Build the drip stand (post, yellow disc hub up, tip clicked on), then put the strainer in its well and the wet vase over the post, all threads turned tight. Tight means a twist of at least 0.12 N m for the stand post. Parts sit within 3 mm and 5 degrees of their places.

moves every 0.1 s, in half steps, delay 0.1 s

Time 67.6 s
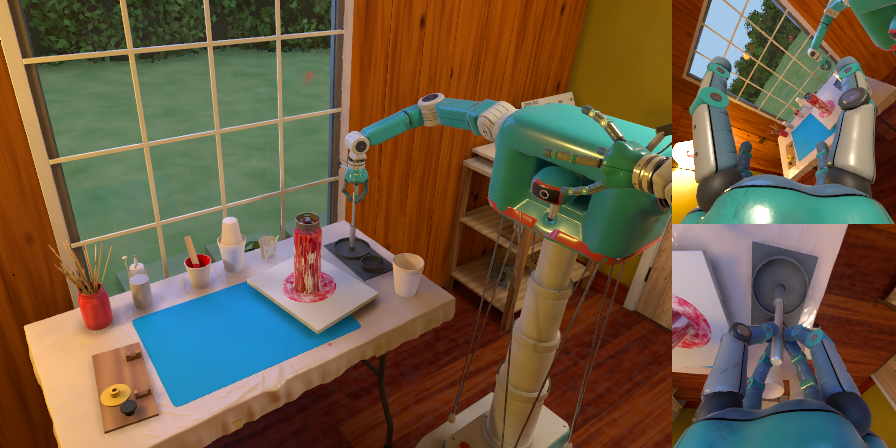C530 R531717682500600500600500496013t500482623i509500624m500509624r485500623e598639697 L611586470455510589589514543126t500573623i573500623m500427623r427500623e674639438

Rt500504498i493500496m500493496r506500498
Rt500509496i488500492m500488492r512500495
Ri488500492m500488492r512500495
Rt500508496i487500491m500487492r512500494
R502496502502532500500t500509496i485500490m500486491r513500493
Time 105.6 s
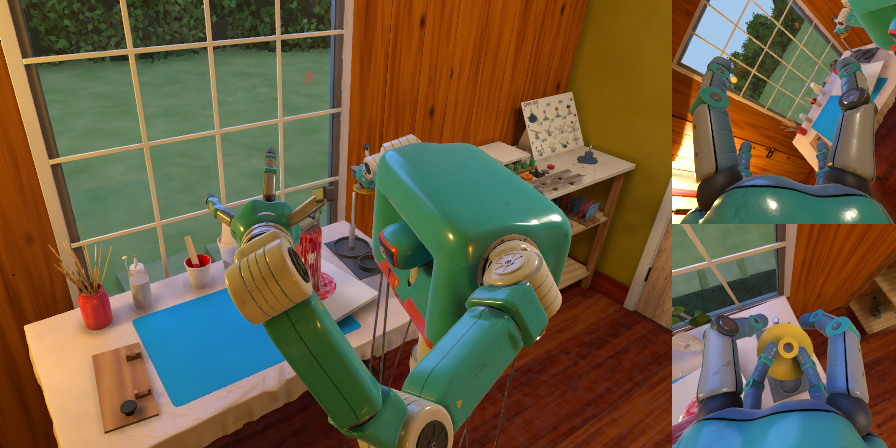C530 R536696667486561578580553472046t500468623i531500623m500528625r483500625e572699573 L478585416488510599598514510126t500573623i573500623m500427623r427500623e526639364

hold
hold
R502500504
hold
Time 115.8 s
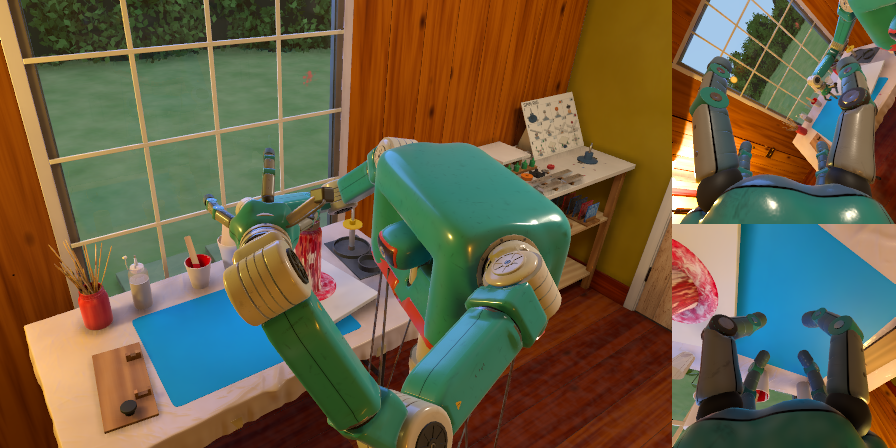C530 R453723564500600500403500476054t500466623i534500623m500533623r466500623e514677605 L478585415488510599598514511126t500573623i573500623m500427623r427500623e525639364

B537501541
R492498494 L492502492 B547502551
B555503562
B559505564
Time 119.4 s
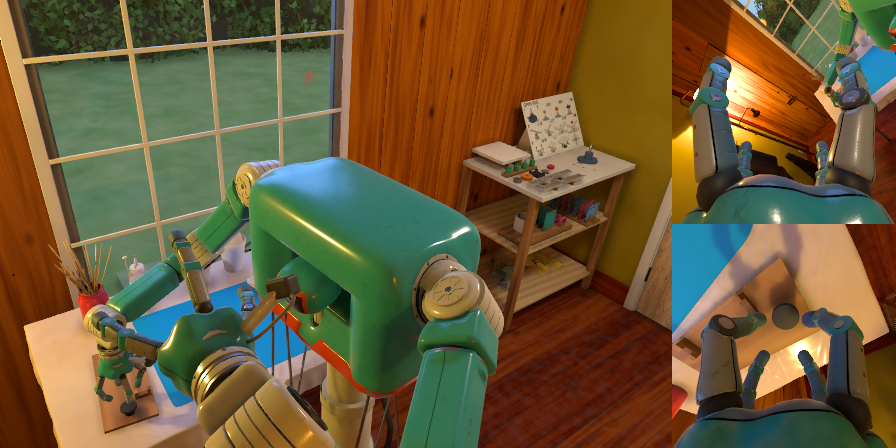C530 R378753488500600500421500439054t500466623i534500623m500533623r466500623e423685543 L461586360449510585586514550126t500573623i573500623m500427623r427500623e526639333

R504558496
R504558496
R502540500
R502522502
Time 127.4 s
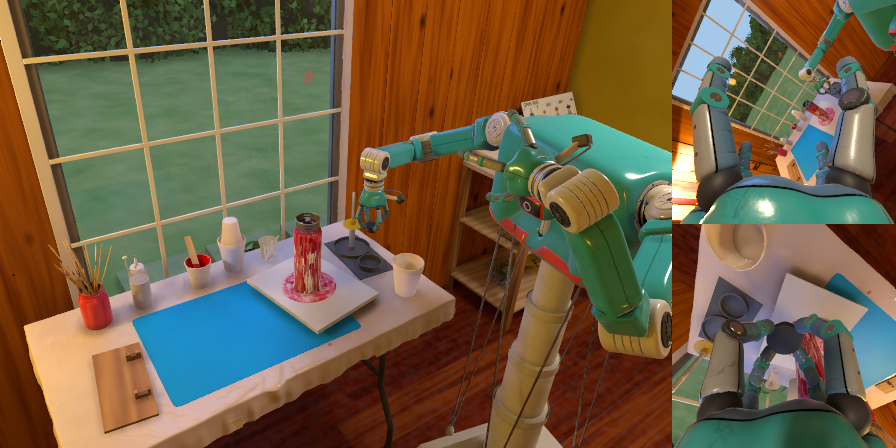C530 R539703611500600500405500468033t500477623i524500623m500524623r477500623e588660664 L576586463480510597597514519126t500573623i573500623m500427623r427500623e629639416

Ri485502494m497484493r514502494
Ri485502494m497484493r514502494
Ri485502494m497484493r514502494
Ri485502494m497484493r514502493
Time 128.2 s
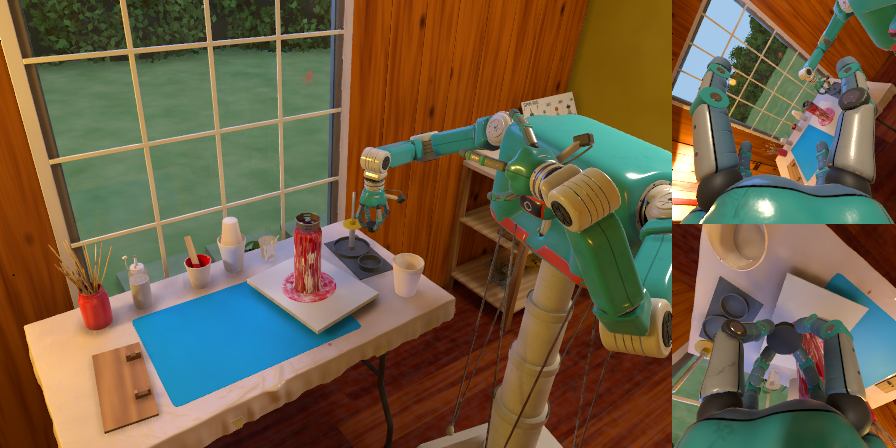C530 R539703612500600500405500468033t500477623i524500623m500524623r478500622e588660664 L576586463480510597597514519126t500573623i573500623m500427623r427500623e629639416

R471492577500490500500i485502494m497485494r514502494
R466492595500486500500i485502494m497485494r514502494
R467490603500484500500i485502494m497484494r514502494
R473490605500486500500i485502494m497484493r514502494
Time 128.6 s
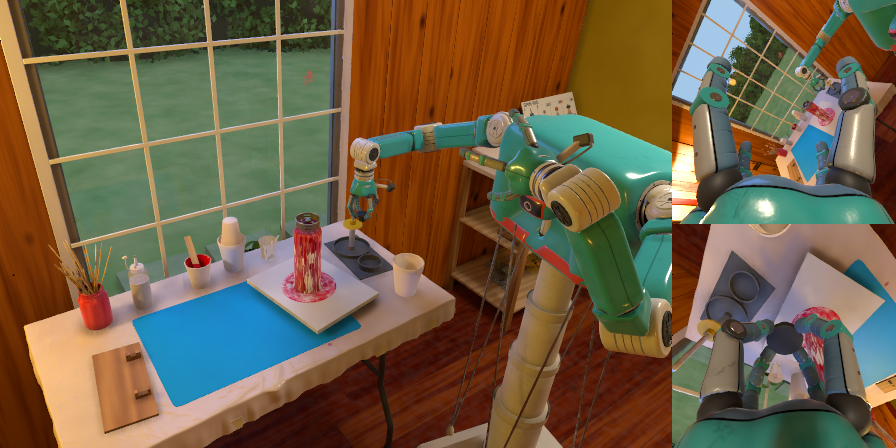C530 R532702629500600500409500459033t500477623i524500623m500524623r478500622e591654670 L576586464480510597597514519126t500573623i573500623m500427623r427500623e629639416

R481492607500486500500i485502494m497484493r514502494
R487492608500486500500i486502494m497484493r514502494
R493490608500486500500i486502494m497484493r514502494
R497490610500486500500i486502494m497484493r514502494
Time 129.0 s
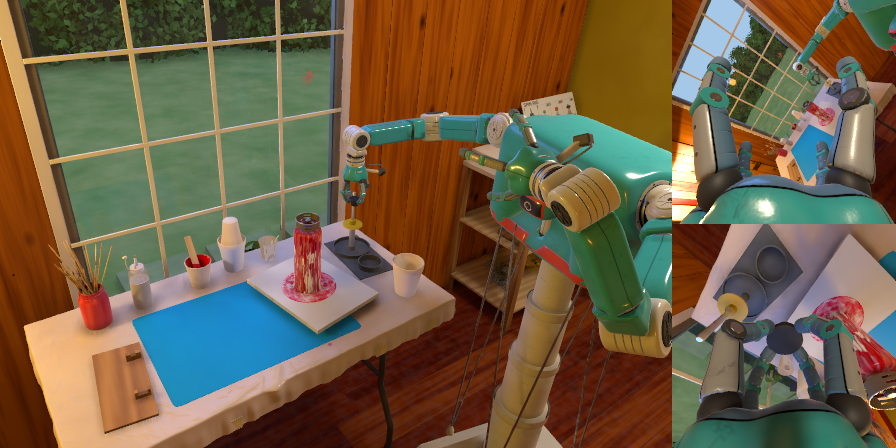C530 R528700653500600500414500449033t500477623i524500623m500524623r478500622e596646676 L576586464480510597597514519126t500573623i573500623m500427623r427500623e628639416

R503490610500488498500i485502494m497484493r514502494
R509490605500488500500i486502494m497484493r514502494
R510492589500490500500i486502495m497484494r514502495
R509494566500492500500i486502495m497484494r514502495
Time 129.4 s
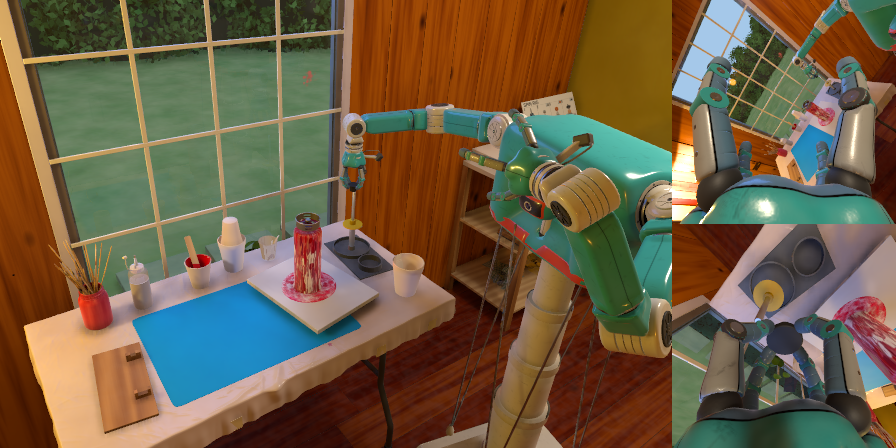C530 R528698677501600500419501441033t500477623i524500623m500524623r478500622e600641679 L576586464480510597597514519126t500573623i573500623m500427623r427500623e628639416

R506496538i486502494m497484493r514502494
R503496512502498500500i485502494m497484493r514502494
Ri485502494m497484493r514502494
Ri486502494m497484493r514502494
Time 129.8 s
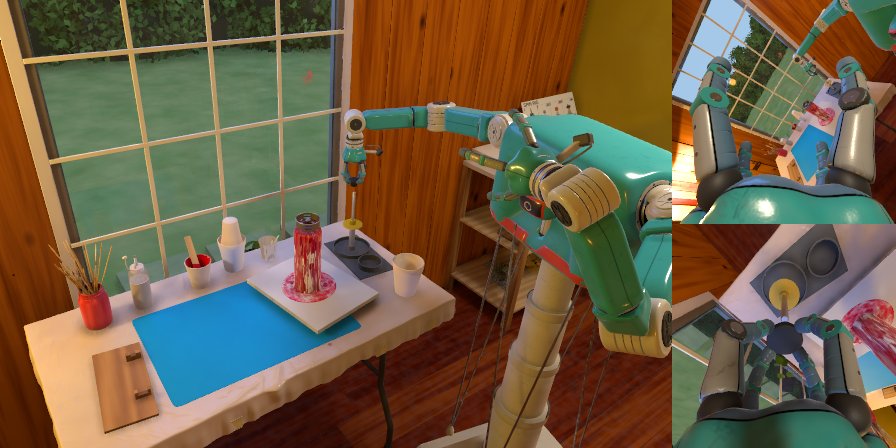C530 R529698684501600501421501439033t500477623i524500623m500524623r478500623e601639680 L576586464480510597597514519126t500573623i573500623m500427623r427500623e628639416

Ri486502494m497484493r514502494
R500498500i486502494m497484493r514502494
Ri486502494m496484493r514502494
Ri486503494m496484493r514502494
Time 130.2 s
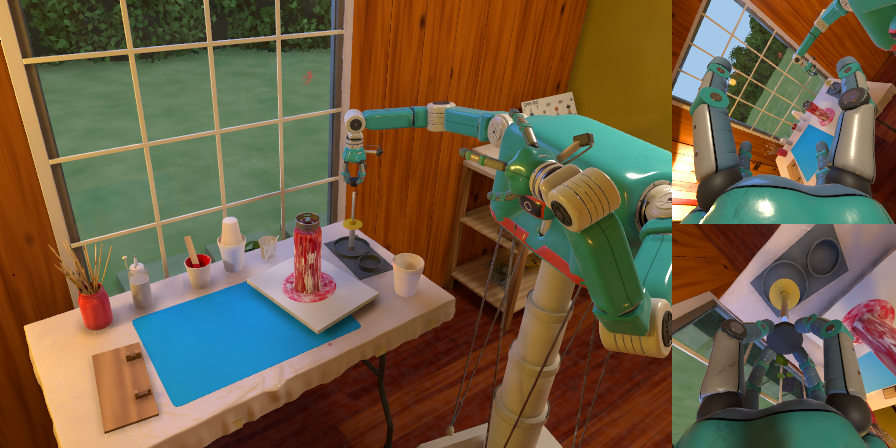C530 R529698684501600501421501439033t500477623i524500623m500524623r478500623e601639680 L576586464480510597597514519126t500573623i573500623m500427623r427500623e628639416

R502498500i486503494m496484493r514503494
Ri486503494m496484493r514503494
Ri486503494m496484493r514503494
R502508500i486503494m496484493r514503494
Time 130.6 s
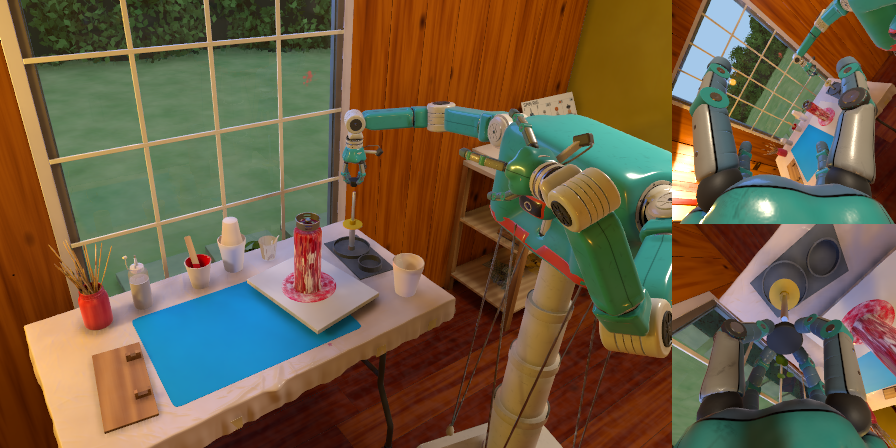C530 R529698684501600501421501439033t500477623i524500623m500524623r478500623e601639680 L576586464480510597597514519126t500573623i573500623m500427623r427500623e628639416

R502518500i486503495m496484494r514503494
R502522500i486503495m496484493r514503494
R502520500i486503495m496484493r514503494
R502518502i486503494m496484493r514503494
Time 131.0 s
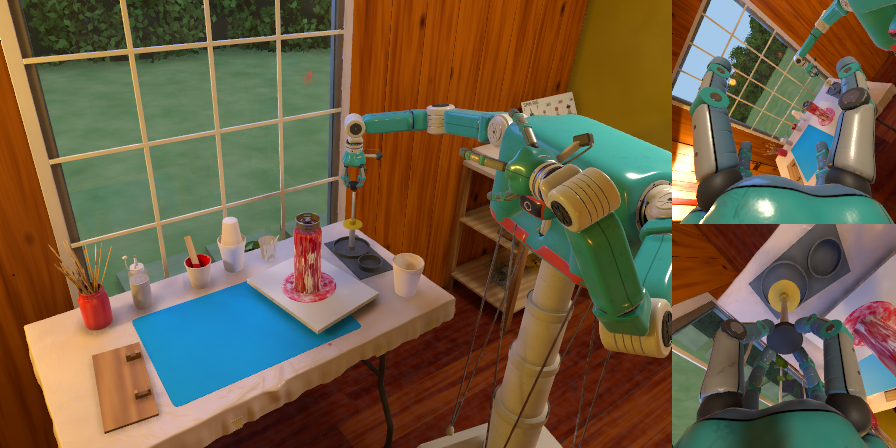C530 R529702684501600501421501439033t500477623i525500623m500524623r478500623e601641680 L576586464480510597597514519126t500573623i573500623m500427623r427500623e628639416

R502514502i486503494m496484493r514503494
R502510500i486503494m496484493r514503494
R502512500i486503495m496485494r514503494
R502512500500500500500i486503495m496485494r513503495
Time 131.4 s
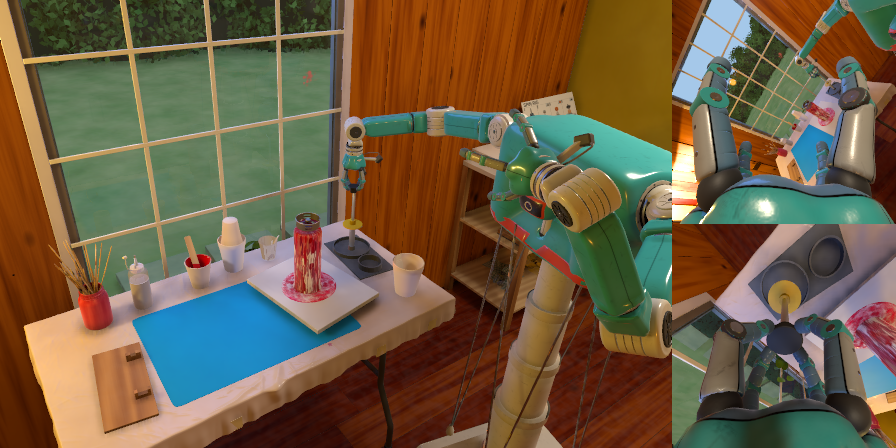C530 R529705684501600501421501439033t500477623i524500623m500524623r478500623e601643679 L577586463480510597597514519126t500573623i573500623m500427623r427500623e628639416

Ri486503495m496485494r512503495
Ri486503495m496485493r512503495
Ri486503495m496485494r513503495
R502510500i486503496m496485494r514503495
R502502500i486503495m496485494r514503494
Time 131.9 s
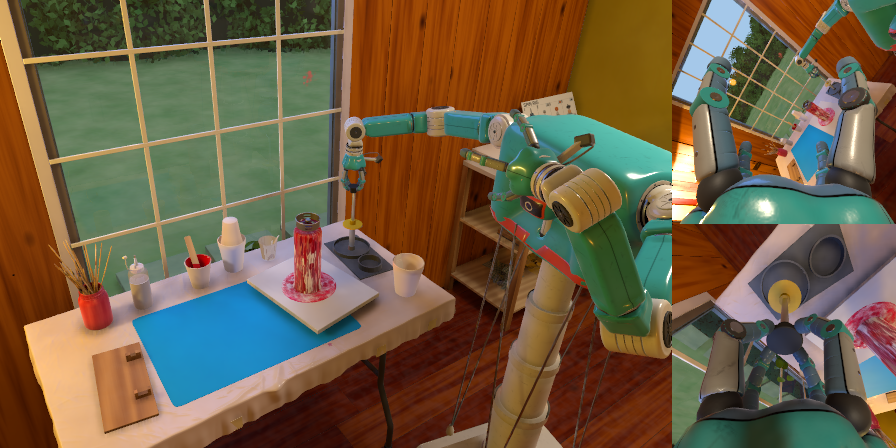C530 R529705684500600501421501439033t500477623i524500623m500524623r477500623e601643679 L577586463480510597597514519126t500573623i573500623m500427623r427500623e628639416

R502492500i486503495m496485494r514503494
R496482502i486503495m496484493r514503494
R488470503i486503495m496484493r515503494
R482476503i486503495m496484493r515503494
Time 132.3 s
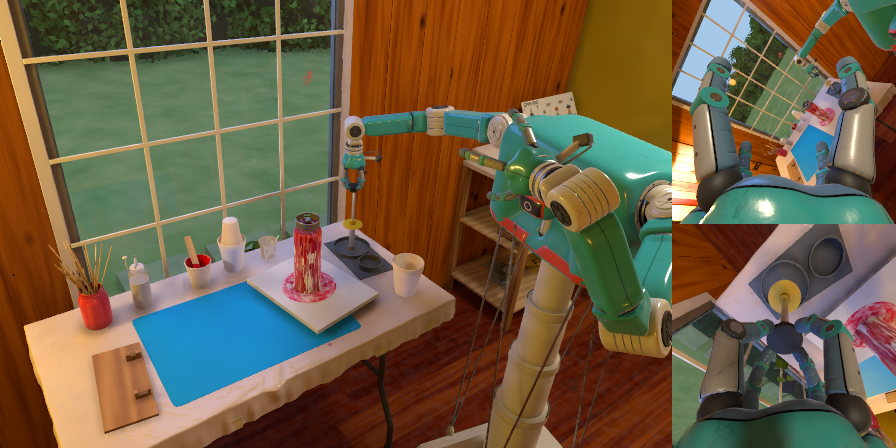C530 R529703684501600501421501439033t500477623i525500623m500524623r478500623e601642679 L576586464480510597597514519126t500573623i573500623m500427623r427500623e628639416

R476488503i486503495m496484494r515503494
R484496503i486503495m496484494r514503495
R494498502i486503495m496484494r514503495
Ri486503495m496483493r514503494
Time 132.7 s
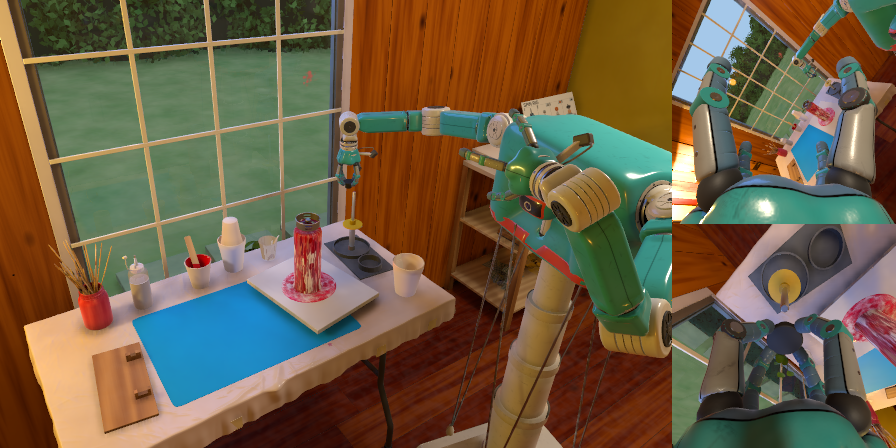C530 R524700684501600501421501439033t500477623i525500623m500524623r478500623e596642677 L576586464480510597597514519126t500573623i573500623m500427623r427500623e628639416

Ri486503495m496483493r515503494
Ri486503495m496483493r515503494
Ri486503495m496484493r514503494
Ri486503495m496484493r514503494
Rt500507498i490503497m496488496r510502496
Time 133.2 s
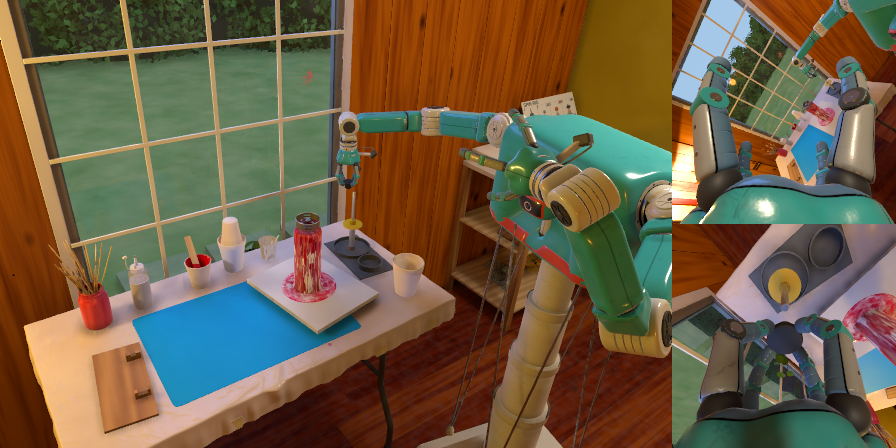C530 R524700684501600501421501439033t500477623i525500623m500524623r478500623e596642677 L576586464480510597597514519126t500573623i573500623m500427623r427500623e628639416

Ri490503497m496488496r510502496
Ri490503497m496487495r510502496
R504498500i490503497m496487495r510502496
R512500501i490503497m496487495r510502496
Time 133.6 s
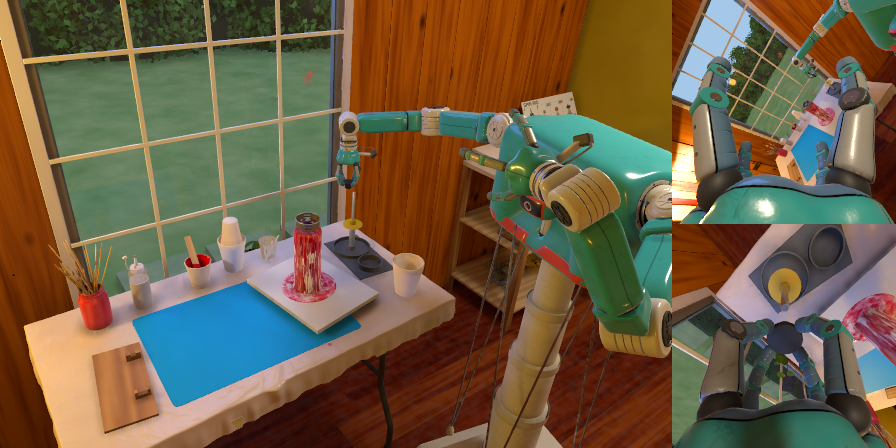C530 R524700684501600501421501439034t500476623i525500624m500524623r478500623e596642677 L576586464480510597597514519126t500573623i573500623m500427623r427500623e628639416

R522502499500500502500i490503496m496487495r510502496
R524508499i490503496m496487495r510502496
R520512499i490503496m496487495r510502496
R512514499i490503497m496487495r510502496
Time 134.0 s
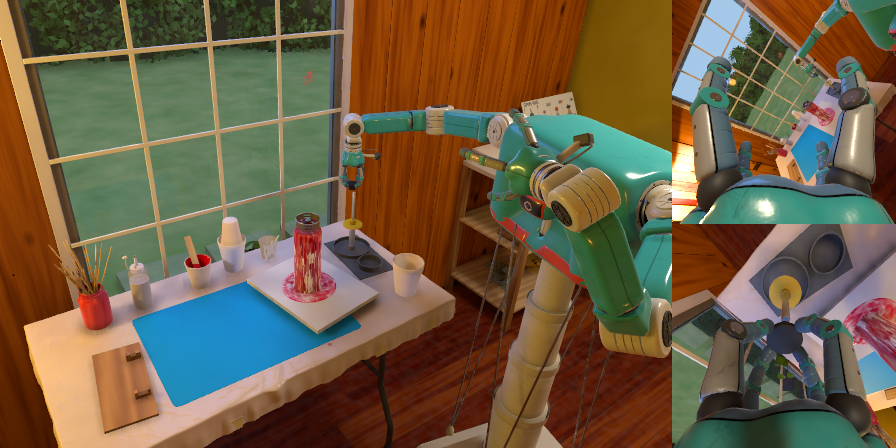C530 R528702684500600501421501439034t500476623i525500623m500524623r477500623e600642679 L576586464480510597597514519126t500573623i573500623m500427623r427500623e628639416

R504514500i490503497m496487495r510502496
R500512500t500508497i490503497m496487495r510502496
R502508500i490503496m496487495r510502496
R502510500t500509496i488504495m496486494r512502495
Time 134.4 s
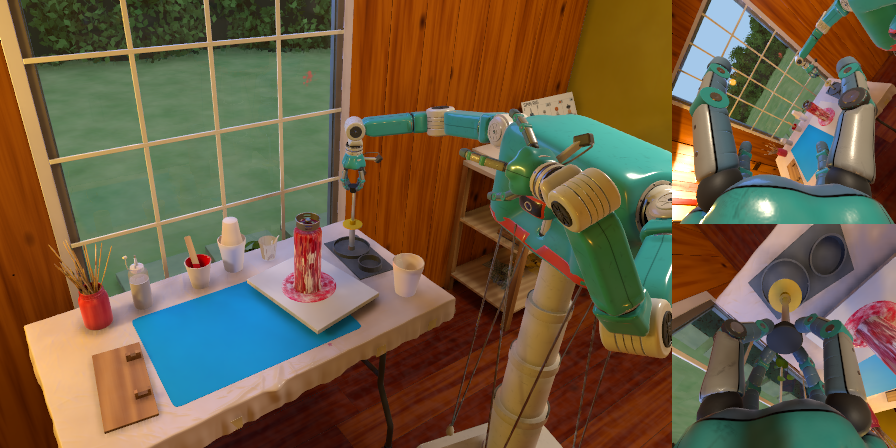C530 R529704684500600501421501439034t500476623i525500624m500524623r477500623e601643679 L576586463480510597597514519126t500573623i573500623m500427623r427500623e628639416

Rt500510496i487504495m496484493r513502494
Rt500511495i486504494m496483492r515502493
Ri486504495m496485494r515502494
R502506500i486504495m496485494r513502495
R502500500i486504495m496485494r512502495
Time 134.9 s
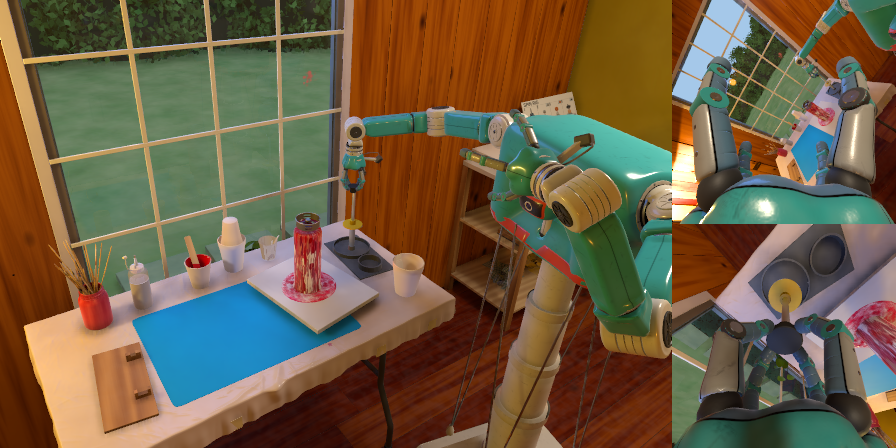C530 R529705684500600501421501439033t500477623i525500623m500523623r478500623e601643679 L577586463480510597597514519126t500573623i573500623m500427623r427500623e628639416

R502490500i486504495m496485494r514502495
R496478502i486504495m496485494r515502494
R488468503i486504495m496484493r515502494
R480476503i486504495m496484493r515502494
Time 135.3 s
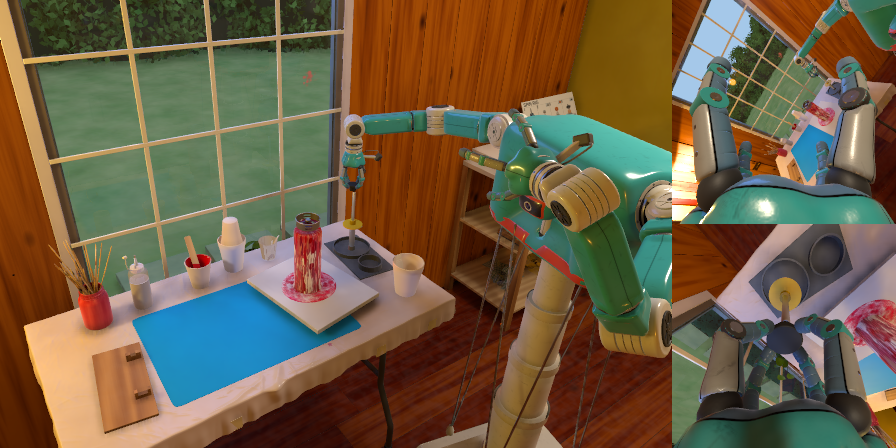C530 R528702684500600501421501439033t500477623i525500623m500523623r478500623e601642679 L576586464480510597597514519126t500573623i573500623m500427623r427500623e628639416

R476490503i486504495m496484493r514502494
R484498501i486504495m496484493r514502494
Rt500507498i491504497m496489496r510502496
R502498500500500502500i491504497m496489496r510502496
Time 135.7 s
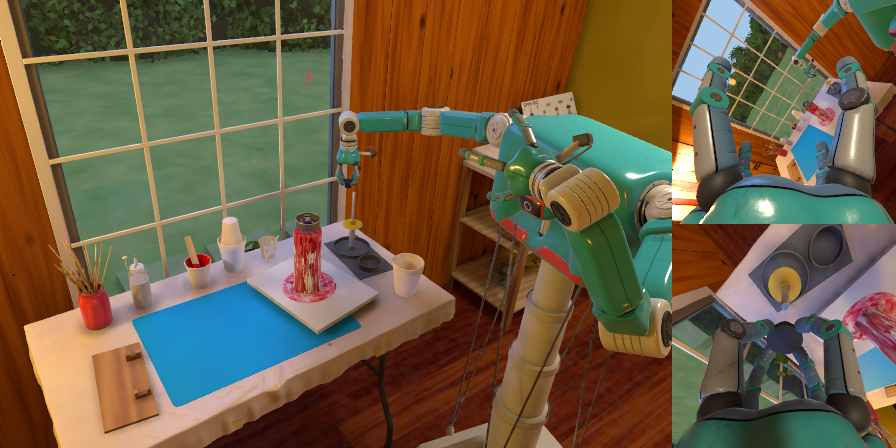C530 R524700685500600501421501439033t500477623i525500623m500523623r478500623e596642677 L576586464480510597597514519126t500573623i573500623m500427623r427500623e628639416

Ri490504497m496487495r510502496
Ri490504497m496487495r510502496
Rt500508497i490504497m496487495r510502496
Ri490504497m496487495r510502496
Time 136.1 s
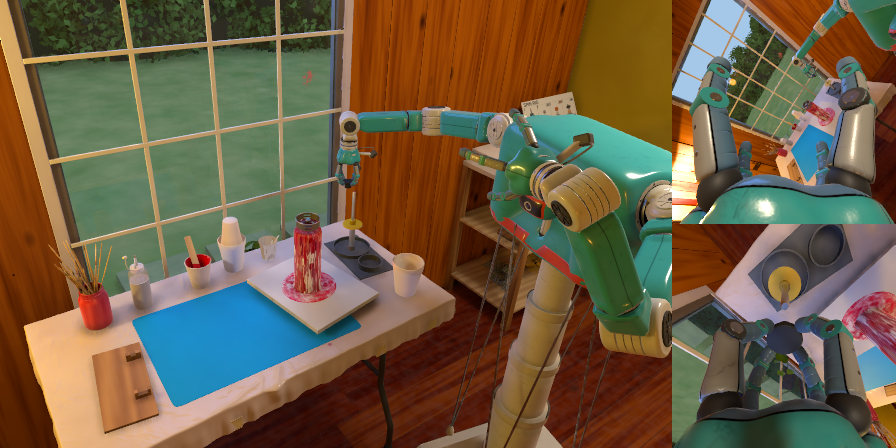C530 R524700685499600501421500439034t500476623i525500623m500523623r478500623e597642677 L576586464480510597597514519126t500573623i573500623m500427623r427500623e628639416

R502496502i490504497m496487495r510502496
Ri490504496m496487495r510502496
Ri490504496m496487495r510502496
R502498500i490504496m496487495r510502496
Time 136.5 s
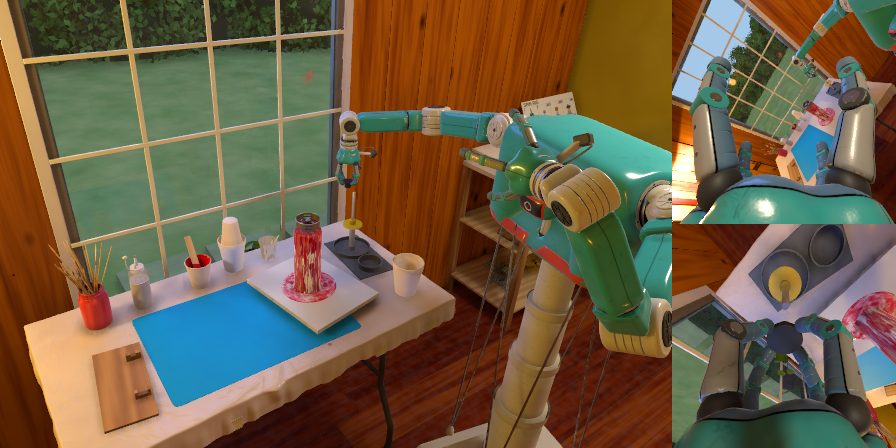C530 R524700685499600501421500439034t500476623i525500623m500523623r477500623e597642677 L576586464480510597597514519126t500573623i573500623m500427623r427500623e628639416

R512502499i490504497m496487495r510502496
R522508497500500498500i490504497m496487495r510502496
R524514497i490504497m496487495r510502496
R518518499i490504496m496487495r510502496
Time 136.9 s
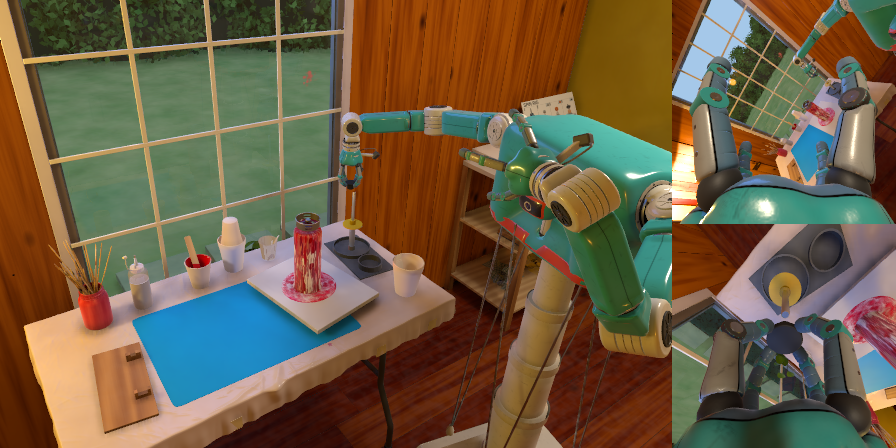C530 R527701684500600501421501439034t500476623i525500623m500523623r477500623e599642678 L576586464480510597597514519126t500573623i573500623m500427623r427500623e628639416

R510518498i490504496m496487495r510502496
R504516498i490504496m496487495r510501496
R504512500i490504497m496487495r510501496
R504514500498500498500t500509496i489504496m496486494r512502495
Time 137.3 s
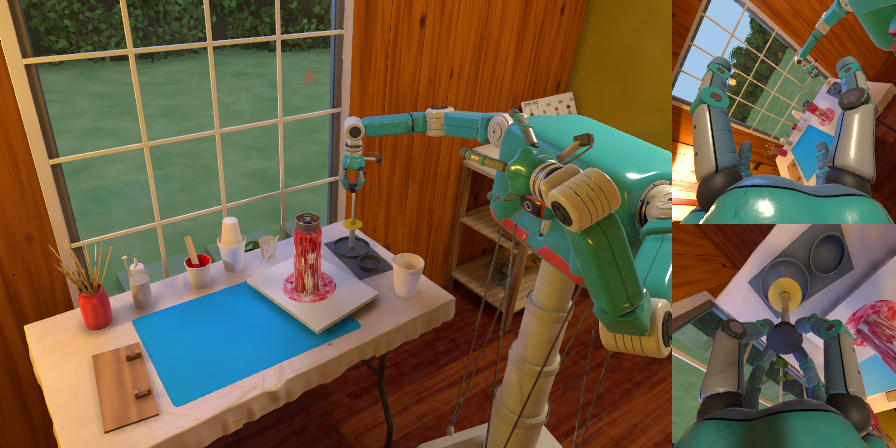C530 R528704684500600501421501439034t500476623i525500623m500524623r477500623e601643679 L576586463480510597597514519126t500573623i573500623m500427623r427500623e628639416

Rt500510496i487504496m496485494r513502495
Rt500511496i486504495m496485494r515502494
R504514500i486504495m496485494r514502495
Ri486504495m496485494r513502495
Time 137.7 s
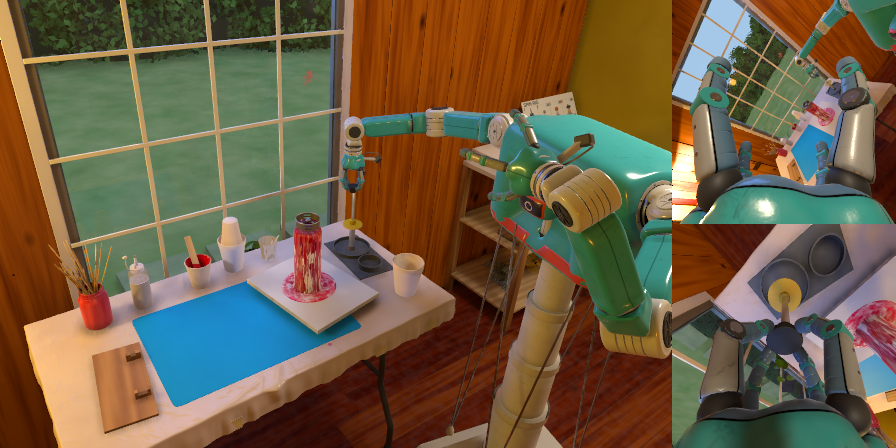C530 R528705684500600500421501439033t500477623i525500623m500524623r477500623e600643679 L577586463480510597597514519126t500573623i573500623m500427623r427500623e628639416

Ri486504495m496485494r513502495
R504506500i486504495m496485494r513502495
R502496500i486504495m496485494r513502495
R498484502i486504495m496485494r514502495
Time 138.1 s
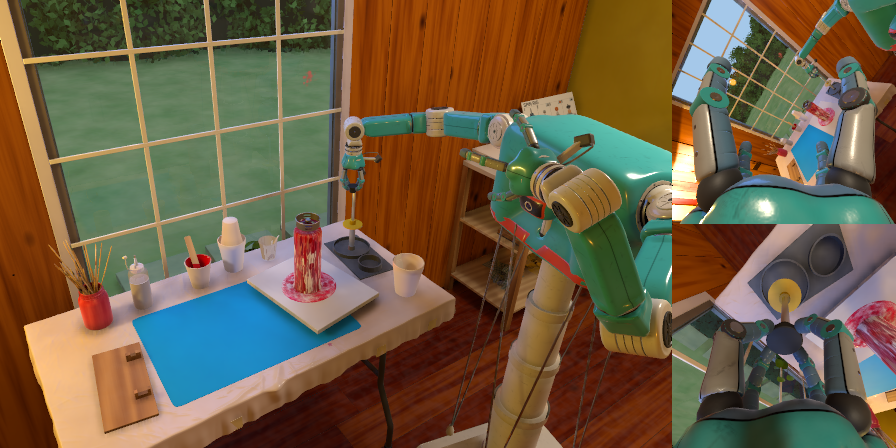C530 R529704684501600500421501439033t500477623i524500623m500524623r477500623e600643679 L576586463480510597597514519126t500573623i573500623m500427623r427500623e628639416

R492472502i486504495m496484493r515502494
R482476501t500511495i486504495m496484493r515502494
R476490503i486504495m496484493r515502494
R484498503i486504495m496484493r515502494
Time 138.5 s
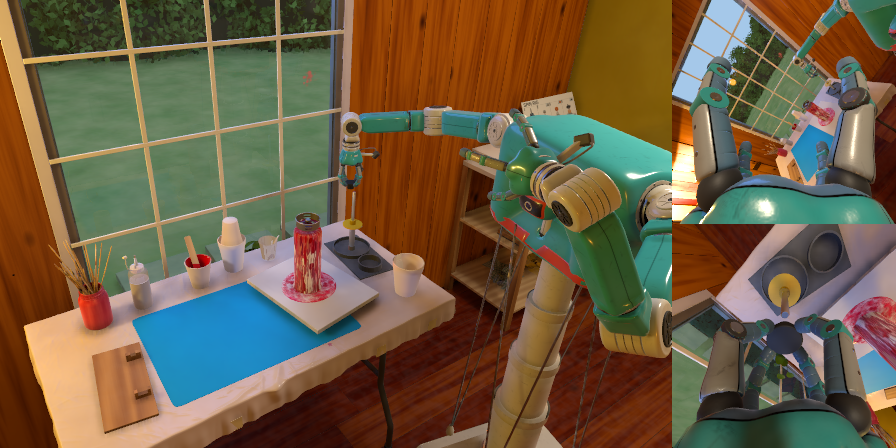C530 R526701684501600500421501439033t500477623i525500623m500523623r478500623e598642678 L576585463480510597597514519126t500573623i573500623m500427623r427500623e628639416

R496498502i486504495m496484494r514502494
Rt500509496i488504496m496487495r512502495
R502496500t500507497i491504497m496489496r510501496
Ri490504497m496487495r510501496
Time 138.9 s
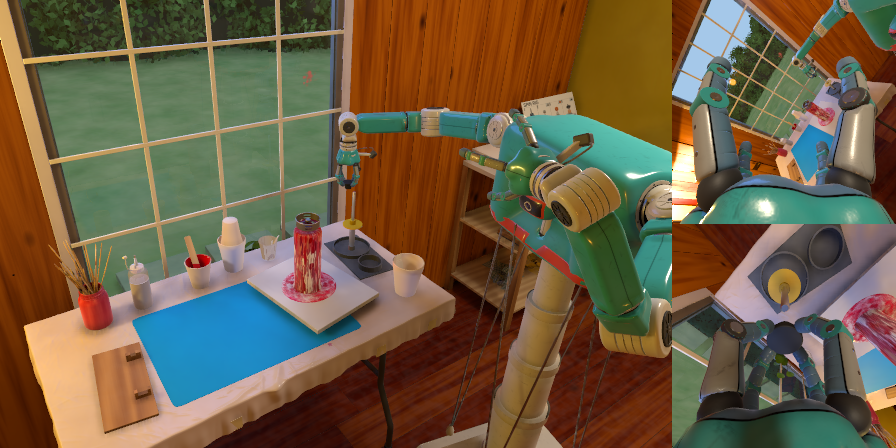C530 R524701685501600500421501439033t500477623i525500623m500524623r478500623e596643676 L576586463480510597597514519126t500573623i573500623m500427623r427500623e629639416

Ri490504497m496487495r510501496
Ri490504497m496487495r510501496
Ri490504496m496487494r510501496
Ri490504496m496487494r510501496
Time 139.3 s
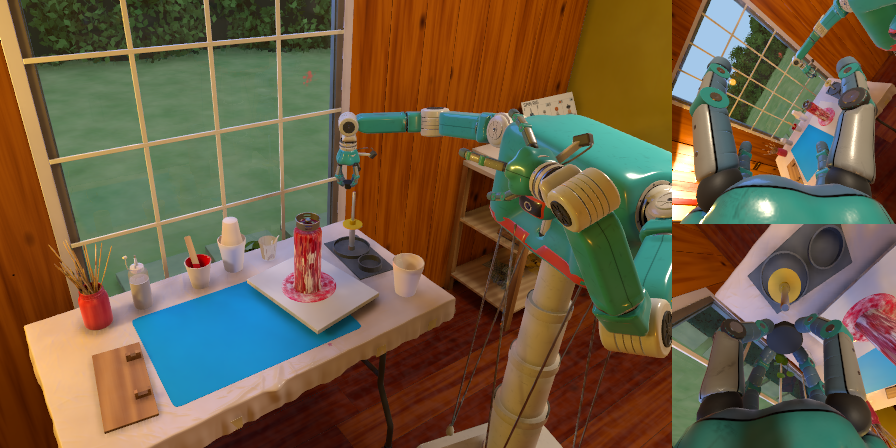C530 R524701685501600500421501439034t500476623i525500623m500524623r477500623e596643676 L576586463480510597597514519126t500573623i573500623m500427623r427500623e628639416

Ri490504496m496487495r510501496
R502498500i490504497m496487495r510501496
R512500499502500502500i490504497m496487495r510501496
R524504497i490504497m496487495r510501496
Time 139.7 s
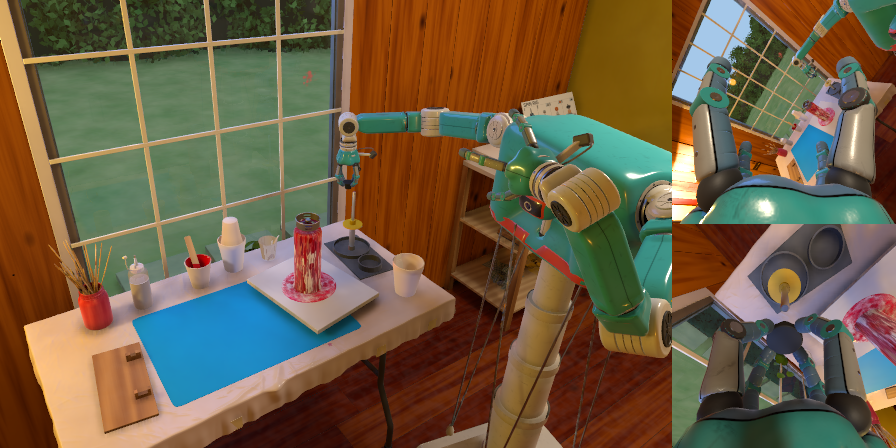C530 R524701684501600500421501439034t500476623i525500623m500523623r477500623e596643676 L576586463480510597597514519126t500573623i573500623m500427623r427500623e628639416

R528508497i490504496m496487495r510501496
R524512497i490504496m496487495r510501496
R516516499i490504496m496487495r510501496
R506516500i490504497m496487495r510501496
